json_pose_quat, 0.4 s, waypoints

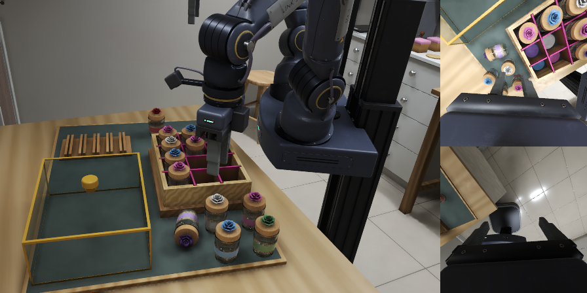R 414 -164 1124, 0 0 -100, 0 -100 0, 110. L 282 541 1010, 0 0 -100, -30 -95 0, 35. Base. Camera 266 1158 1384, 2 -87 -48, -100 -6 7
{"right": {"position": [0.414, -0.164, 1.124], "rotation": [0.000, -1.000, 0.000, 0.001], "gripper": 0.110}, "left": {"position": [0.282, 0.541, 1.010], "rotation": [0.000, 0.988, -0.153, -0.001], "gripper": 0.035}, "base": [0.000, 0.000, 0.000]}

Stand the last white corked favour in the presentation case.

{"left": {"position": [0.275, 0.559, 0.972], "rotation": [-0.001, 0.991, -0.135, -0.001], "gripper": 0.060}}
